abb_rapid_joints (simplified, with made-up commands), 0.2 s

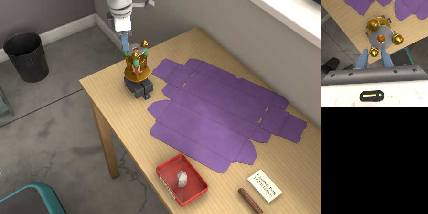R joints -3 39 81 0 59 30, 682 31 202, 1 0 -100, -46 -89 -1, 31. Torso joints 482. Camera 292 -730 926, 36 51 -78, 82 -58 -1
MoveAbsJ [-2.8,39.1,81.1,0.1,59.2,30.2], v10, fine, tool0;
g_MoveTo 31.4;
Set_torso [482.2];

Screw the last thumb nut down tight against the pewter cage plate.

MoveAbsJ [-2.9,39.1,81.2,-0.2,59.1,0.9], v10, fine, tool0;
